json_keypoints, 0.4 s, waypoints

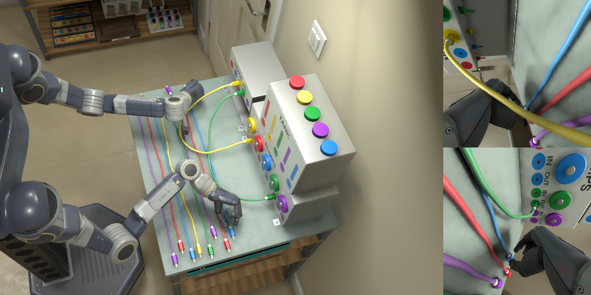R 577 -240 879, -6 -76 -64, 100 -8 0, 7, tips 15 31 124, 15 63 126, 7 44 74, -10 40 66, -21 39 60. L 587 312 880, -10 76 -64, -99 -13 0, 7, tips 15 -31 124, 16 -62 125, 6 -44 74, -10 -40 66, -21 -39 60. Base. Camera 331 -653 2194, 20 46 -87, 95 -30 6
{"right": {"points": [584.7, -148.3, 956.5, 563.8, -238.9, 879.4, 591.0, -240.9, 879.3], "thumb": [15.1, 31.0, 124.4], "index": [15.2, 62.8, 125.7], "middle": [6.5, 43.8, 74.2], "ring": [-9.8, 39.9, 66.4], "little": [-21.0, 39.2, 59.7]}, "left": {"points": [598.8, 220.4, 957.0, 573.4, 310.0, 880.1, 600.3, 313.5, 880.2], "thumb": [15.3, -30.8, 124.4], "index": [15.6, -62.1, 125.1], "middle": [6.2, -43.8, 74.3], "ring": [-9.9, -40.2, 66.1], "little": [-21.3, -38.9, 59.6]}, "base": [0.0, 0.0, 0.000]}

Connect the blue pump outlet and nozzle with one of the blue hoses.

{"right": {"points": [584.0, -151.5, 940.6, 562.9, -242.1, 863.5, 590.4, -244.2, 863.4], "thumb": [14.9, 30.2, 124.4], "index": [15.0, 62.1, 125.6], "middle": [6.5, 43.8, 74.3], "little": [-21.6, 39.1, 59.7]}, "left": {"points": [601.7, 224.0, 940.4, 576.3, 313.6, 863.5, 603.3, 317.2, 863.6], "thumb": [15.4, -30.7, 124.4], "index": [15.4, -62.7, 125.2], "middle": [6.2, -43.7, 74.2], "ring": [-9.9, -40.3, 66.4], "little": [-21.0, -39.3, 59.2]}, "base": [-0.2, 0.0, 0.000]}
